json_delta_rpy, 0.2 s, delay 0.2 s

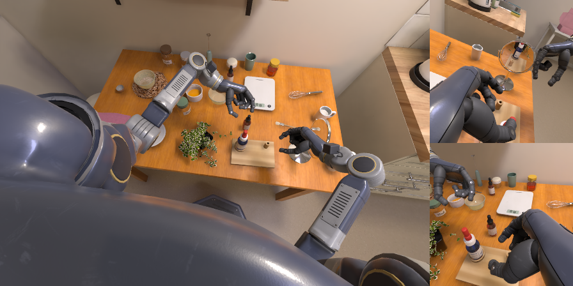R 408 -104 222, -15 64 -75, 97 24 1, 19, tips 15 23 124, 15 71 126, 6 43 74, -10 40 66, -21 39 59. L 470 65 232, -59 -58 -56, -70 71 0, 32, tips 18 -17 120, 17 -82 123, 5 -48 98, -10 -40 66, -21 -39 60. Base. Head 22 66. Camera 88 23 782, 38 15 -91, 38 -93 0

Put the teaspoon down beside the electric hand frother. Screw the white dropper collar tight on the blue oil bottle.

{"left": {"grip": 1.00, "thumb": {"thumb_x": -0.8, "thumb_y": 1.6, "thumb_z": -0.5}, "index": {"index_x": 2.3, "index_y": -3.3, "index_z": -1.0}, "middle": {"middle_x": -0.3, "middle_y": -3.6, "middle_z": 0.1}}}
